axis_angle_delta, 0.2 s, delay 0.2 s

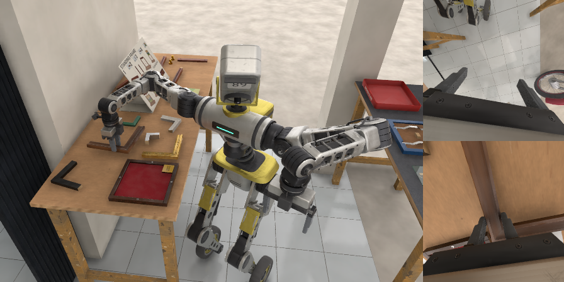R 253 -485 56, 1 -1 -100, -92 -38 0, 33. L 343 353 246, 0 0 -100, 0 100 0, 110. Base. Camera 946 522 970, -65 -45 -61, -58 82 1

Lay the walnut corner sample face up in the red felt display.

right position: 4.6 6.4 2.6; rotation: 0.01 0.00 -1.00 33.1; gripper: 2.7
left position: 0.0 0.0 0.0
base: 0.0 0.0 0.0
